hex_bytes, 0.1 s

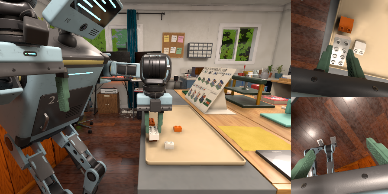R -204 95 242, 0 100 1, -41 1 -91, 110. L 28 222 443, 0 100 0, 100 0 5, 30. Base. Camera 1097, 0 24 97, 100 -1 0

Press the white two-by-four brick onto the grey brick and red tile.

80080080080080080000092C8337D2800800800FFF800800800
